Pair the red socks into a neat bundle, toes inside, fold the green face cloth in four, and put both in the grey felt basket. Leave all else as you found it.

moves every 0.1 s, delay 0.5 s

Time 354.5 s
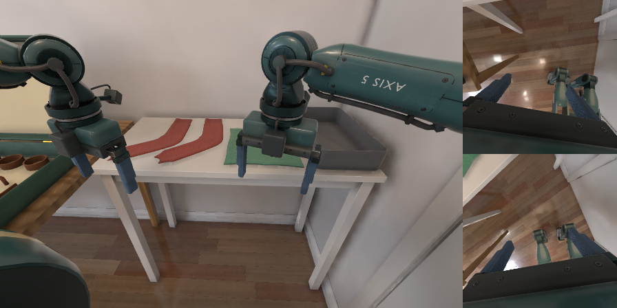C534 R518567319500600500593500462110e580522277 L439567319500600499592500461110e383507270 E523534

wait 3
L499501500500499499500
L499502501500499497500
L499503501500499496500
L500503501501499496500e493512497
L500504501501499495500
L501505501501499494500e492516497
L502506502500499493500e491518498
L504507502500499493500e491520499
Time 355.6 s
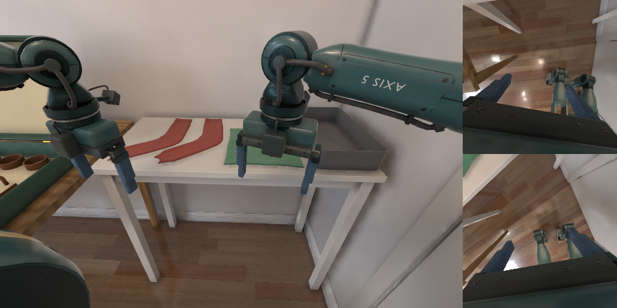C534 R518567319500600500593500462110e580522277 L439568320504600499593496463110e382509269 E523534

L505508502500499492500e492522500
L508508502501501492500e492525501
L511508503501502491500e494524503
L514509503501502491500e496524506
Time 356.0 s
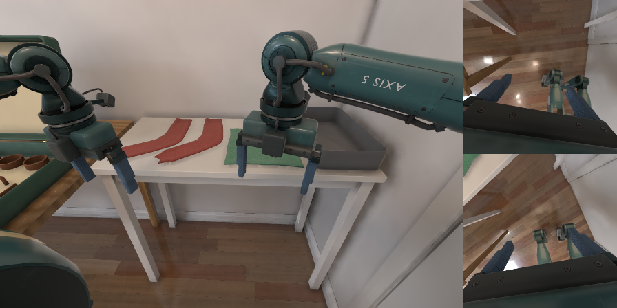C534 R518567319500600500593500462110e580522277 L439570320514599500593487464110e379516268 E523534

L517508503500503491500e497524509
L520507503501505492500e499523512
L522506503501506492500e501524515
L525505503501506492500e502523517
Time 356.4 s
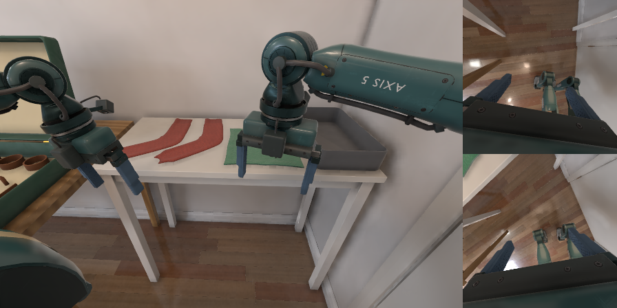C534 R518567319500600500593500462110e580522277 L443574321526597501590476463110e376526268 E523534

L526504503502507493500e505517519
L527503502503508495500e506513520
L528501501503509496500e508510522
L528500501503510497500
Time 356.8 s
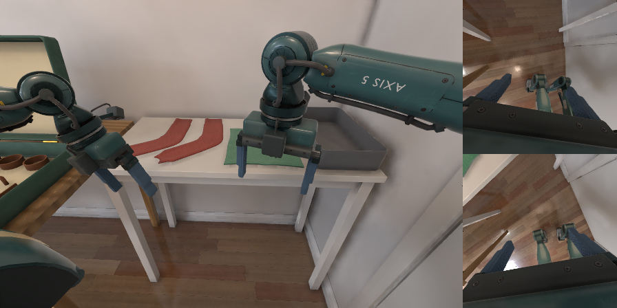C534 R518567319500600500593500462110e580522277 L450576322536593500584467458110e375536273 E523534

L527499501504510498500e511505523
Re500499499 L526498500505509499500e511499522
Re500501500 L524497499505509500500e512493520
L523496500506510502500e514489521
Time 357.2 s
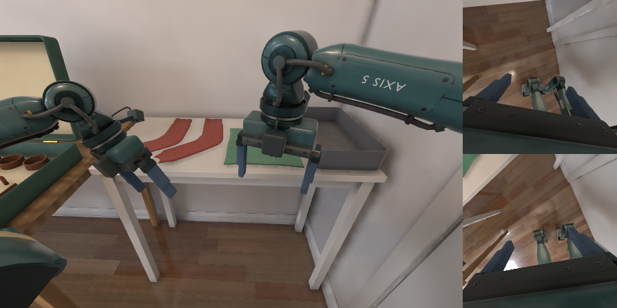C534 R518567319500600500593499462110e580522277 L463577323544590498575462446110e378542282 E523534

L522496500507510503500e515486521
L517497501506508504500e513485517
L512497501506507504500e512483513
L510496503506506504500e511480510
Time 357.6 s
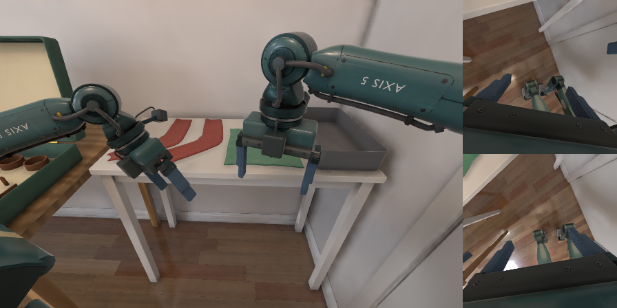C534 R518567319500600500593499462110e580522277 L472577324545589498568464436110e382543290 E523534

L508497503506505505500e509481508
L505497503506504505500e509482506
L502497504506504505500e507482503
L500497504506503505500e506482501
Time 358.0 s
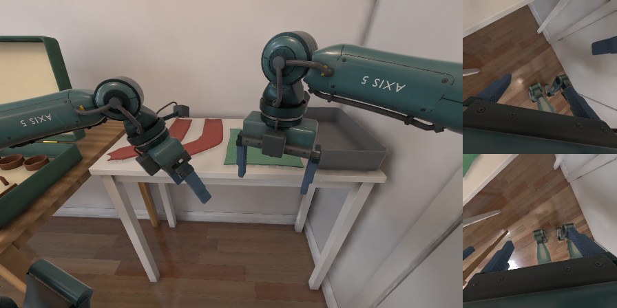C534 R518567319500600500593499462110e580522277 L480576324540592501560475424110e388537298 E523534

L500497505506502505500e505484501
L499497504505501504500e505486500
L499497504504501503500e504487499
L498498504503501503500e503489499
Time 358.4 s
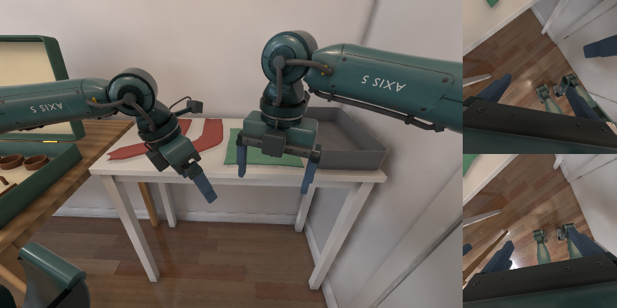C534 R518567319500600500593499462110e580522277 L482575325534594506556485419110e391528301 E523534

L498498503502500503500e503491499
L498499502502500502500e502494499
hold
hold
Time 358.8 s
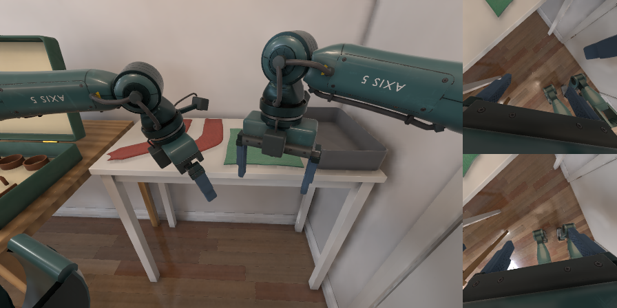C534 R518567319500600500593500462110e580522277 L481574327528595513555495417110e394522301 E523534

hold
hold
hold
B504503503
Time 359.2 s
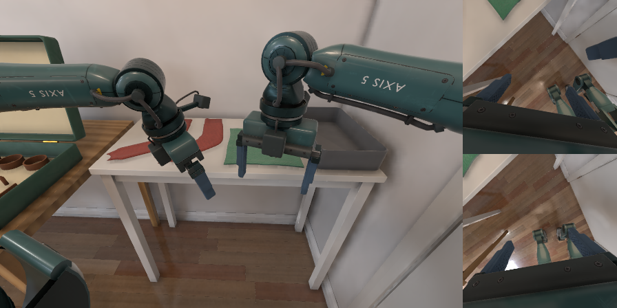C534 R518567319500600500593500462110e580522277 L481573328526595515555498416110e394520300 E523534

B512508509
B521513516
B529519523
B536524529
B543529534
B548533538
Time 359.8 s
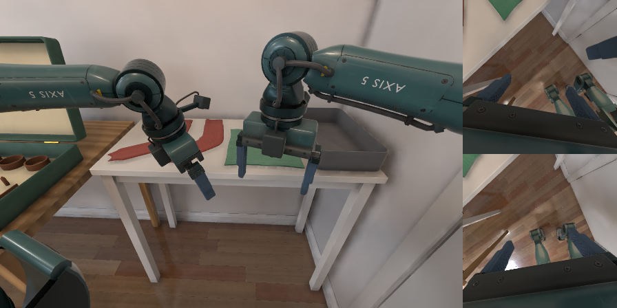C534 R518567319500600500593500462110e581522276 L481573328526595515555498416110e395520300 E523534

B552536541
B555538544
B557539546
B558540546
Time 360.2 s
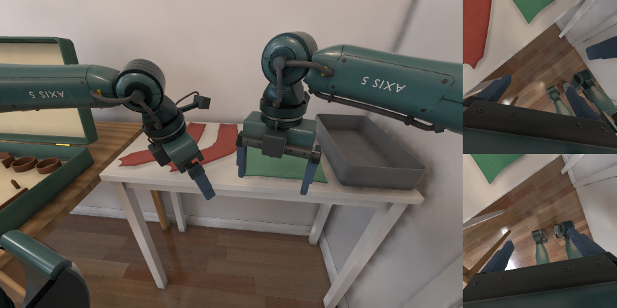C534 R518567319500600500593500462110e580522278 L481573328526595515555498416110e394520301 E523534

B557539545
B555538544
B551535541
B547532538
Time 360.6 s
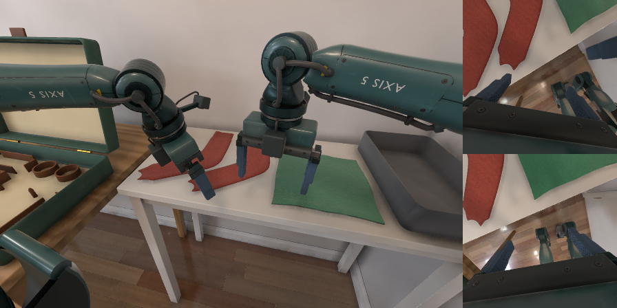C534 R518567319500600500593500462110e580522277 L481573328526595515555498416110e394520300 E523534

B542528533
B536524528
B528519522
B520513516
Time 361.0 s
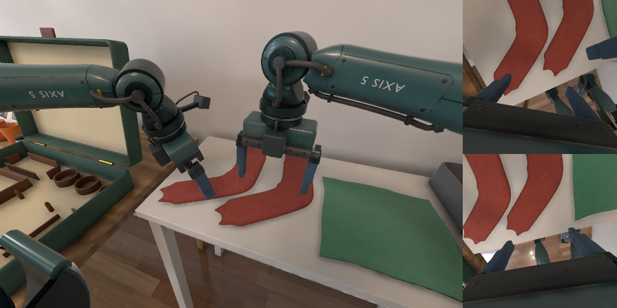C534 R518567319500600499593499462110e580522277 L481573328526595515555498416110e394520300 E523534

B512508510
hold
hold
hold
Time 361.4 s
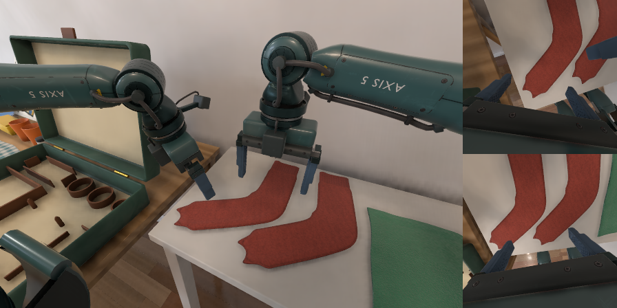C534 R518567319500600499593499462110e580522277 L481573328526595514555498416110e394520300 E523534

hold
hold
hold
hold
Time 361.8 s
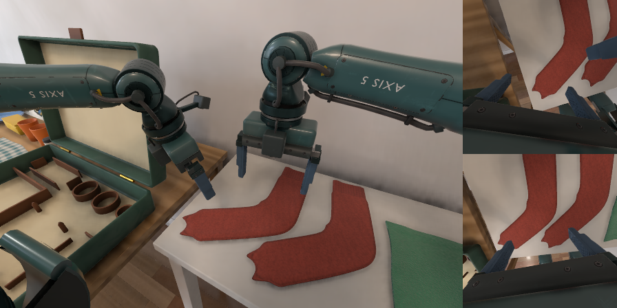C534 R518567319500600499593499462110e580522277 L481573328526595515555498416110e394520300 E523534

E486505
E459514
E424526
E394536
E375542
E374543
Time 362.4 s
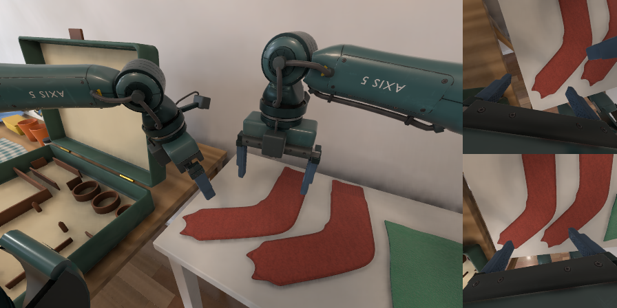C534 R517567319500600500593500463110e580522278 L480573328526595515556498417110e394520299 E522534

E390538
E422527
hold
hold
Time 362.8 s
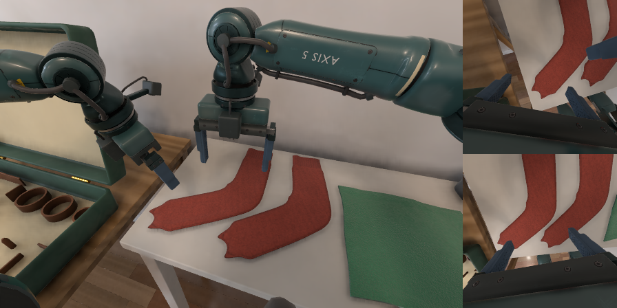C540 R488564321500600500600500493110e559519300 L449571318520595522578498438110e376517264 E505540

hold
hold
hold
hold
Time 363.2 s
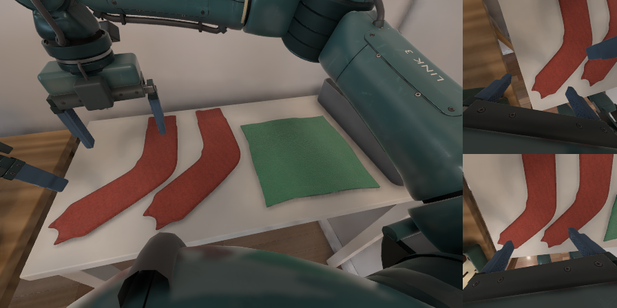C549 R447561307501600500592500538110e520516321 L413567287508595529598498479110e371513207 E478549

hold
R494507514504503501485 L500505501500500500485
R488514528507505502470 L501510501500500500470
R485518535509506502500 L501513502e497508504
R485517535509506502469 L501512502500500500469e497509504
R485516534510506502500 L501512502
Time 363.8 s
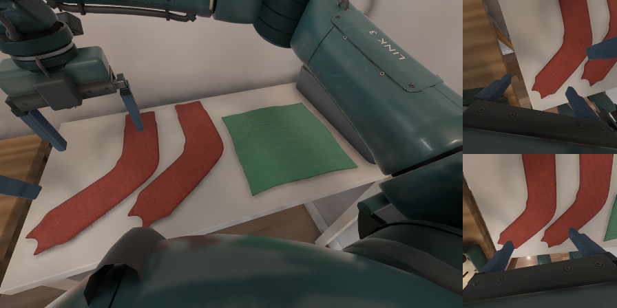C550 R445561306501600500592500540110e518515321 L412567286508595529598498481110e372513204 E477549

R486517535510506502472 L501512502500500500472
R486517534510506502500 L501513502
R486517534509506502476 L501513502500501500476
R485516534509506503500 L501512502
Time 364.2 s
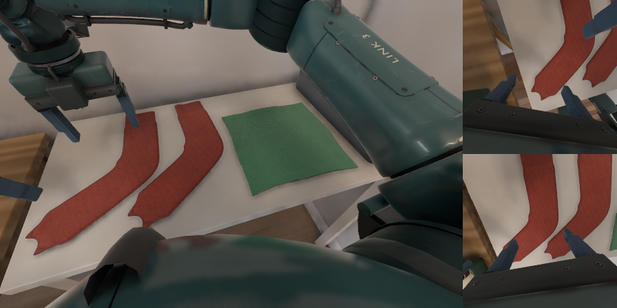C550 R440566317499599510594498533083e515518320 L412571286508596529598498481082e371516206 E477549

R485516534510506503500 L501512502
R486516534510506503500 L501512502
R487516532509506502500 L500512501
R490512523506504501500 L500508501
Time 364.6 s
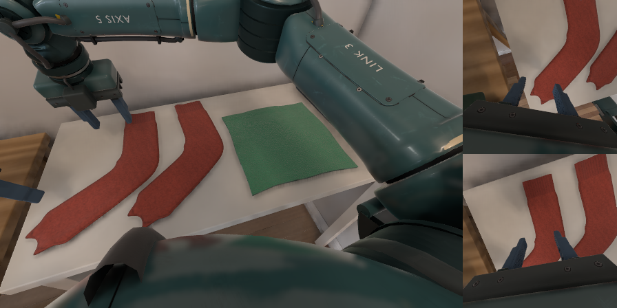C550 R434573331498597523597496525047e510521318 L413576287507596528598498481046e370517208 E477549

R494506512504502501500 L500504501
R498502505
R499500501
L500500500
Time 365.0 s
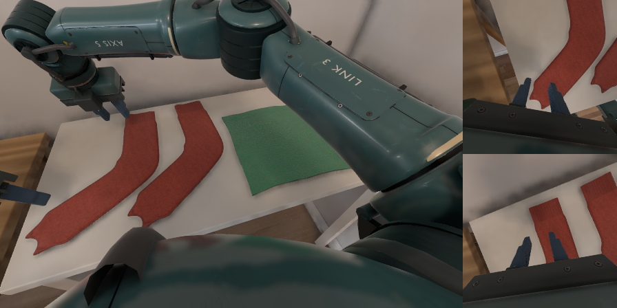C550 R428580346497593536599497515036e503526315 L413581288508596528598498480036e370518209 E477549

hold
hold
hold
R500504500 L500505500
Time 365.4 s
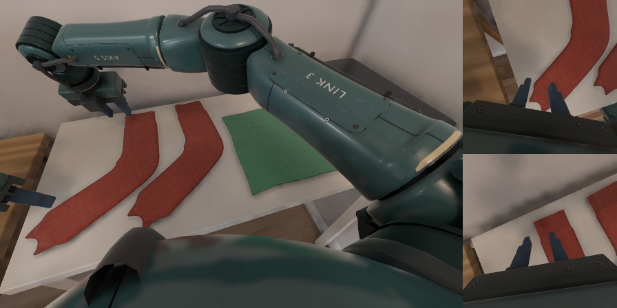C550 R426583351497591541599498512036e501528313 L413583288508596528598498481036e370518210 E477549

R501512500 L499512500
R501517501500499500500 L499517500
R500517501 L499517500
R500513501 L500513500501500500500
R500508501 L500507501
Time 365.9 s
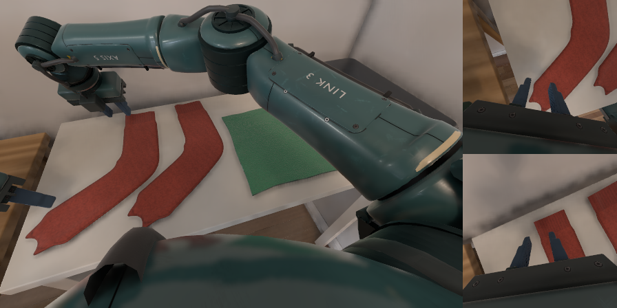C550 R425583350497591541599498512036e501528313 L413583288508596528598498481036e370518210 E477549

R500505502 L501503501
R500504502 L500503501
R499503501 L500503501
R499503501 L500503501
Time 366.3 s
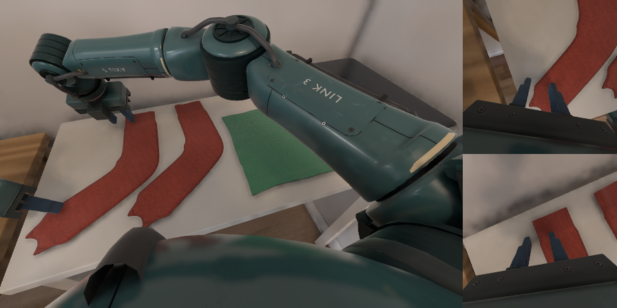C550 R426590351496591541599498513036e501531314 L413590288508595529598498481036e370520211 E477549

R500503501
R501503502 L500502500
R501502502500500500488 L501502500500500500488
hold
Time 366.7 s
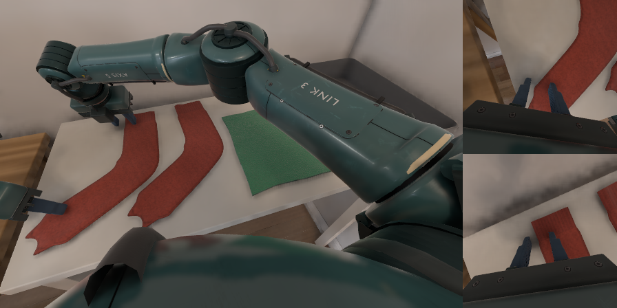C550 R426591351496591541599498513036e501532314 L413591289508595529598498481036e369521211 E477549

R501502501500500500481 L502501500500500500477
R502502500 L502501500
R502502500499500500492 L502502500500500500491
R502502500499500500494 L502502500499500500494
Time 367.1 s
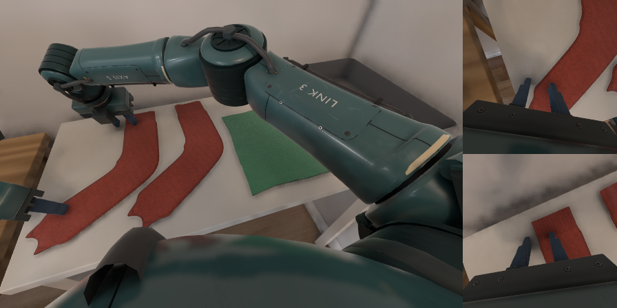C550 R426592352496591541599498513031e501533314 L413592289508595529598498481035e369521212 E477549

R501503500
L500502500500500500495
hold
hold
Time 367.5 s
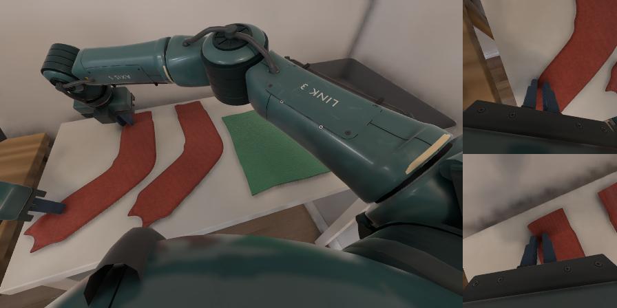C550 R426592352496591541599498513003e501533315 L414592289508595529598498481003e369521212 E477549

R508484499 L507483500498500500500e500499503
R515465497 L515464500
R521453498 L522454500498500500500
R524455498 L525455500497500501500
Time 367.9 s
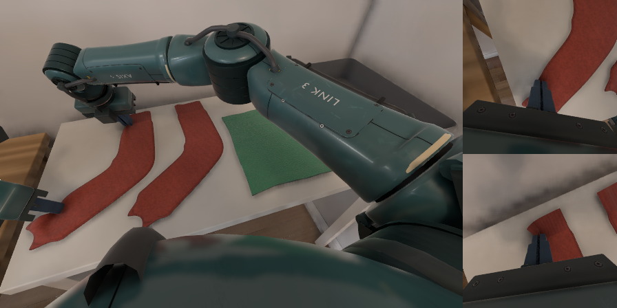C550 R427592352496591541599498513003e502533315 L414592289508595529598498481002e369521213 E477549

R529458500 L530458501495499501500
R534461502 L536461502493499500500e519465531
R537464503500499500500 L542465503492499500500e524463534
R540468504500498500500 L544468504492498500500e529466536
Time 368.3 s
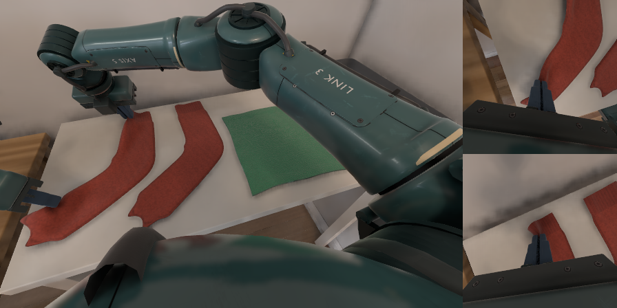C550 R432581352496591541599498513003e508525318 L420580289508596527598498481001e370518215 E477549

R543473504 L547473504493498501500e532470537
R545477505499499499500 L550477504493499501500e534472536
R547484505499499499500 L552484504494499500500e537477536
R548490505500498500500 L554490505495499500500e539481534
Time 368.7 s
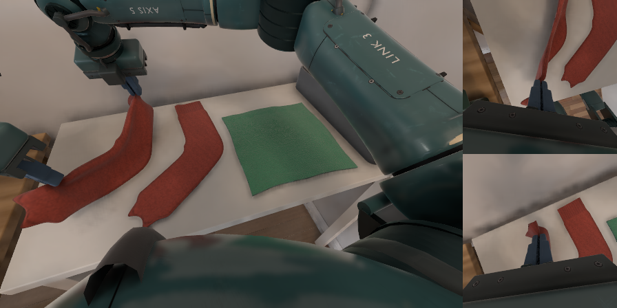C550 R445564352496591541599498514003e523514323 L434563289506598518598497482001e378503227 E477549

R549495505 L555496505496499500500e542485533
R550498506500499499500 L555499504497499500500e544489531
R550500506 L555501504497498500500e545492529
R549502506500499499500 L553502504496498500500e546495527
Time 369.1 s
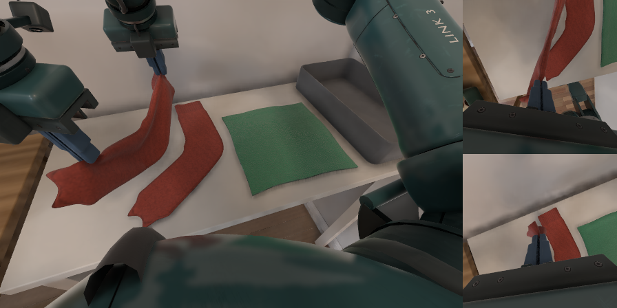C550 R467554355495591540599498517003e542509326 L458553291504600507599497485001e393491243 E477549

R543507506500498500500 L547507505496498500500e542500524
R530515506499498500500 L534515506497498500500e532505520
R501526506499498499500 L504526506499498500500e506509510
R473533505500498499500 L474533505501498499500e480510500
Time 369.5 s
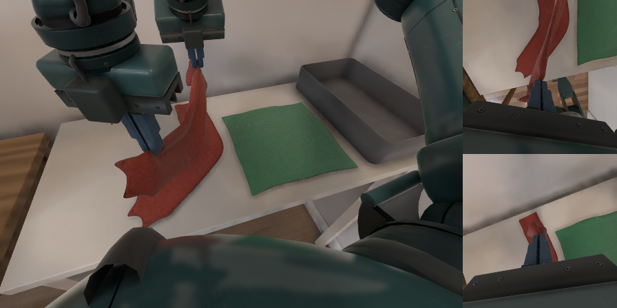C550 R488553357495591541598498518003e563510326 L481552293503600502599497487001e412486256 E477549

R457535505500498499500 L456534505505499499500
R454532505 L454532505508499499500
R457532504 L457531504510500499500
R460532504 L460531504510500499500
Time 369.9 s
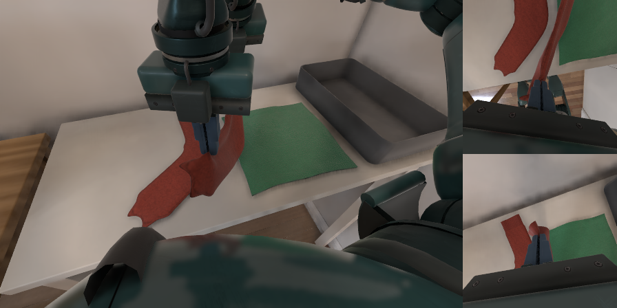C550 R495561360493591540598498522003e574515325 L489560296502600498600498490001e424487265 E477549

R464532504 L464532503511500499500e475506486
R468532504 L468532503511500499500e480505488
R473531503 L473530503511500499500
R478527502501500500512 L478527502509500499513
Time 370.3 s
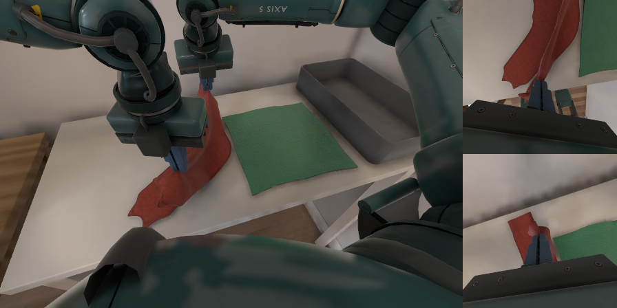C550 R479573361494592540597497523003e557519330 L473572297504600508600497491001e409491260 E477549

R485516501 L485516501506500500500
R490505499500500501522 L490506501503500500523
R493500499500500501500 L493500501
R493500498 L493500501
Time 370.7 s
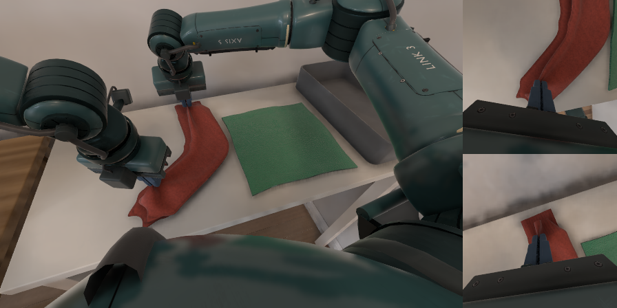C550 R464588363494592540597497523004e543526331 L458588299506597525600496491002e400495255 E477549

hold
hold
hold
hold
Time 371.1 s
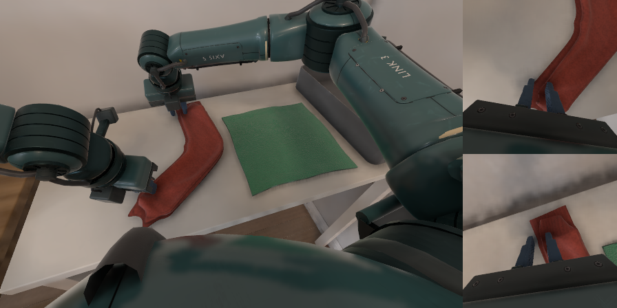C550 R460591362493591540597497523030e538529330 L454590299506595529599496490029e396497253 E477549

hold
R508476501498506501500 L501476499498495500500
R518455503496514503503 L503456497497490499503
R534459504494521505500 L504462496496486499500e506480485
R548482505492525505503 L504484496495483498500e510487497
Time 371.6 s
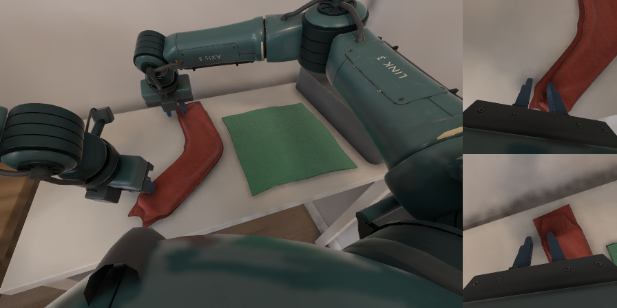C550 R459591362493591540597497523030e537529330 L453590299506595529599497491029e395497253 E477549

R559497508491527505500 L504496498495480498500e511492503
R562500508491528506500 L504498497495480498505e510495505
R562502508491528506500 L504499496495481497500e509496505
R562502508491527505504 L504500496494481497503e509496505
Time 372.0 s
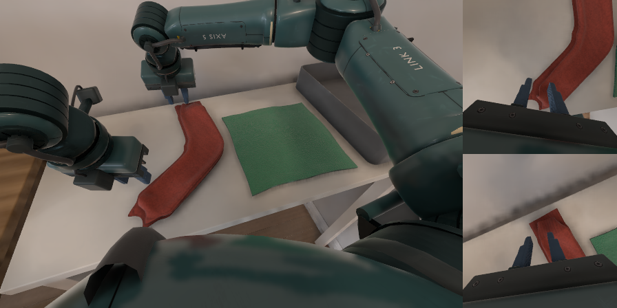C550 R469577364497594535600503501034e543523331 L455577298503597525600495506032e396491248 E477549

R562503508491527505500 L504502495494480498500
R562503508491527505500 L505503495495480498500
R562502508491528505500 L505503496495481498500
R561502508491528506503e538504483 L505504496495481497504
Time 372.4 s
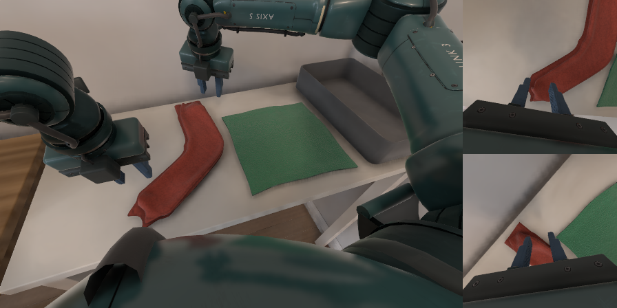C550 R495577367501597523591509460037e563524330 L456577297501598518594493535041e400488249 E477549

R561504508492527506500 L505506496495480497500
R559505507492526505500 L505508496495481498500
R552507506492524504500 L505510496495484498500
R540507505494519504500 L504511496496487498500e508500507
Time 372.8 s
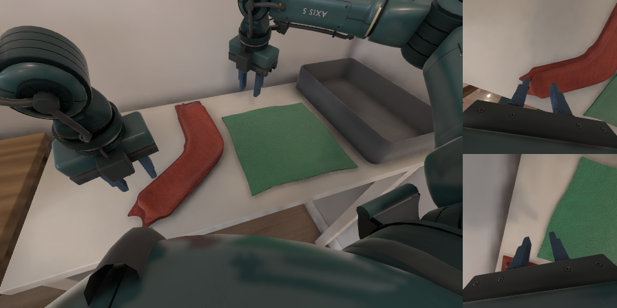C550 R518578370500599512571508430038e582527325 L458577295499599511582494558040e404487252 E477549

R525505503496512502500 L503509497498491499500e506499505
R513502502498506501500 L502505499e503500503
R505501501 L500502500500499500500e501501501
hold
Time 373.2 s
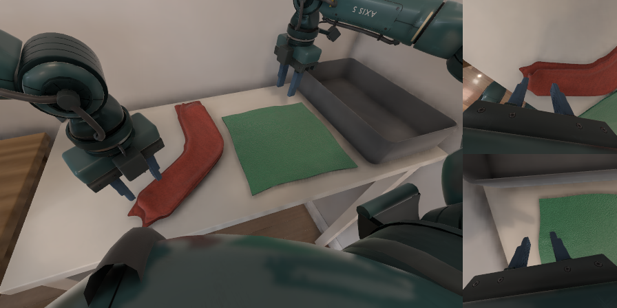C550 R544580374494600499536502407041e595530317 L460581293501600502561498579044e407488254 E477549

L500500500
hold
L500502500
L501511500500498499500
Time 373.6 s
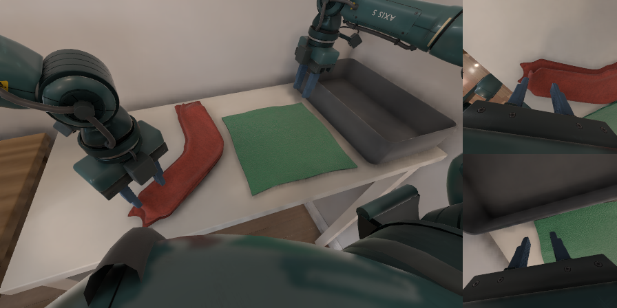C550 R549581375492600497528500404041e598531315 L461583292501600501556498583044e409488256 E477549

L502521499500497499500
L502524499
L501520499
L500513500
L500507500
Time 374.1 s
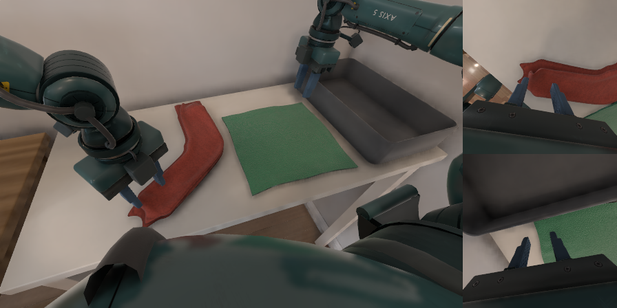C550 R549581375492600497528500404041e598531315 L461585293501600502555498583044e409488257 E477549

hold
L500505500500500500490
L501504501
L502503502500500500490
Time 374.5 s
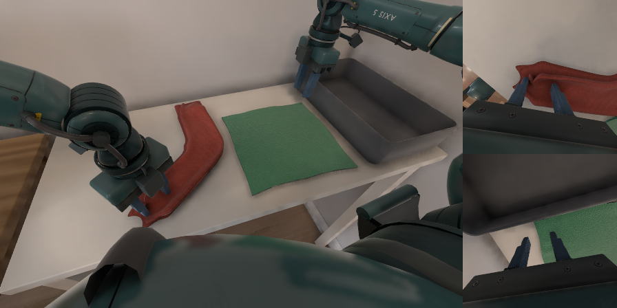C550 R549581375492600498528500404041e598531315 L462592293502600502554498584044e410491261 E477549

L502503503500500500490
L502503504500500499490
L502503503500500500490
L502503503500500500490
L502503503499500500492
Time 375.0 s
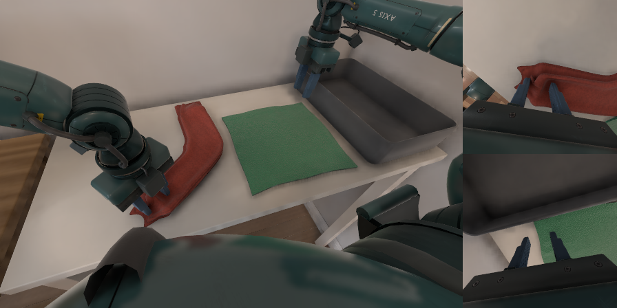C550 R549581375492600497528500404041e598531315 L462592293501600502554498584034e411491261 E477549

L502503504499500500493
hold
L501503501
hold
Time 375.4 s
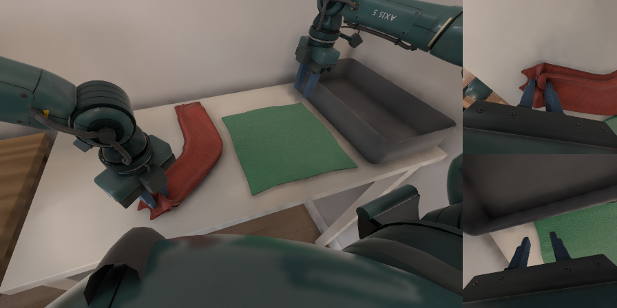C550 R549581375492600497528500404041e598531315 L463592294501600502554498584015e412492262 E477549

hold
hold
hold
hold
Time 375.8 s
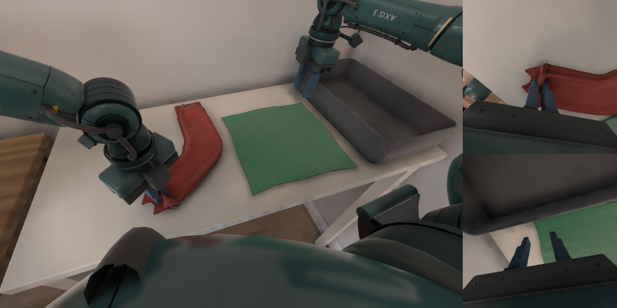C550 R549581375492600497528500404041e598531315 L464592295501600501553498585007e412492263 E477549

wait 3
L502486508500496500500
L505470517501492500500
L507463525501488500495
L508466529500485500500
L509473534500483499500
R500501500 L510480537500481500500e521499511
L510489538500481500500e526503515
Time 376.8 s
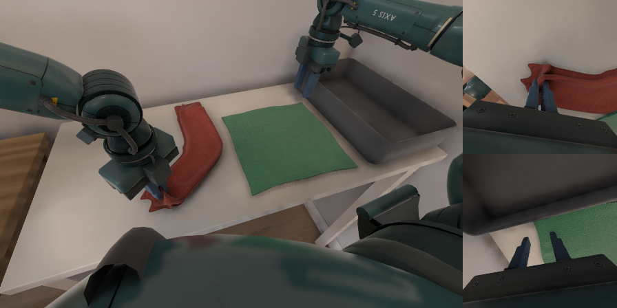C550 R549581375492600497528500404041e598531315 L464586299501600502549498587006e412491261 E477549

L511497539500481500500
L511507539500481500500
L510514539500481500500
L509521536500481500500
